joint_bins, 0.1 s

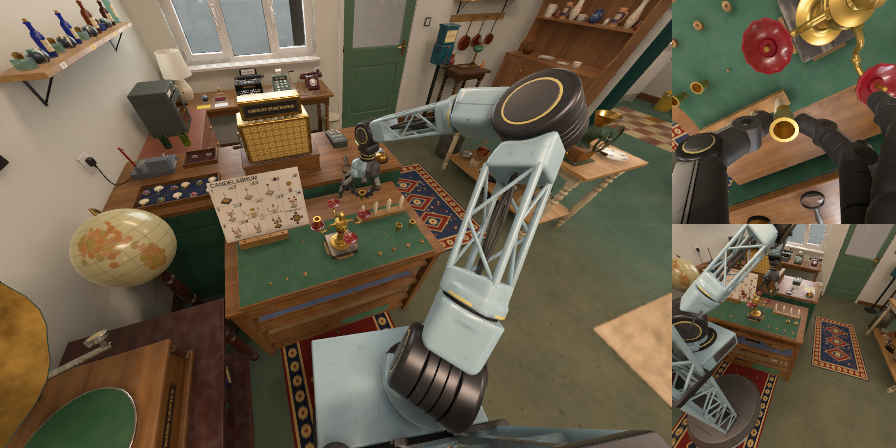R joints 41 46 57 99 -43 60 -39, 741 -27 259, 1 1 -100, 34 94 1, 21, tips 0 -23 175, 30 94 176, 0 21 178, -30 94 176. Torso joints 536. Base. Head -8 49. Camera 18 192 910, 65 -9 -75, -14 -99 0

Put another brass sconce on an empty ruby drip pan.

120 128 128 126 129 129 134 9 128 128 128 128 128 128 128 128 128 128 128 128 128 128 128 128 128 128
